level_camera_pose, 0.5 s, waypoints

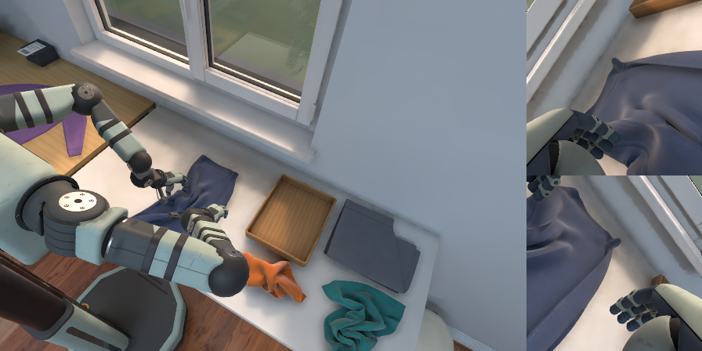R -110 947 498, 0 100 0, 49 0 87, 67, tips 13 0 105, 18 79 105, 3 79 105, -11 79 102. L -255 958 629, -1 100 1, -64 0 -77, 55, tips 13 -6 105, 17 -73 106, 3 -73 105, -10 -74 102. Base. Camera 1028, 5 80 60, 100 -7 0
R472737374500600500549500587067t500500500i500500500m500500500r500500500 L436739407499600501436500423055t500500500i500500500m500500500r500500500 B500500500

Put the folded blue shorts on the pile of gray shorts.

Rm500501500 L436751407499600501436500423055m500499500
